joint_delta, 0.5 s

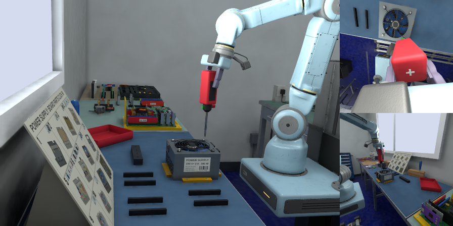R joints 34 -16 32 124 -2 67 -50, 364 51 283, 22 9 -97, 37 -93 0, 41. Torso joints 458. Base. Camera 693 1067 411, -18 -96 -21, -98 17 6

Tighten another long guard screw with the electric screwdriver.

R514501659469492488695491 B500500500
